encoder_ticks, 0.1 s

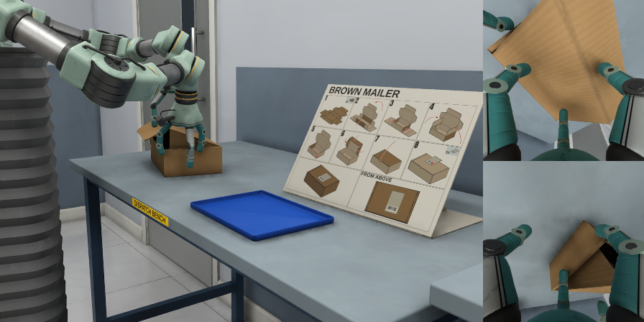R joints 53 24 -59 83 99 -107 -11, 535 -98 876, -1 24 -97, -5 97 24, 108, tips 0 -63 147, 54 31 147, -54 31 146. L joints 69 16 -73 80 108 -119 102, 548 61 943, 0 0 -100, -100 -2 0, 113, tips 0 66 146, 55 -32 147, -55 -32 147. Torso joints 455. Base. Camera 263 -1420 1125, 31 93 -20, 95 -32 0
2653,2319,1382,2990,3170,829,1921,108,0,-63,147,54,31,147,-54,31,146,2833,2226,1220,2958,3279,692,3204,113,0,66,146,55,-32,147,-55,-32,147,455,0,0,2048

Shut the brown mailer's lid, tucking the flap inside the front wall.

2659,2319,1382,2991,3177,824,1927,108,0,-62,146,55,30,147,-54,31,146,2826,2233,1216,2988,3256,698,3219,112,0,63,147,55,-32,147,-56,-32,147,455,0,0,2048
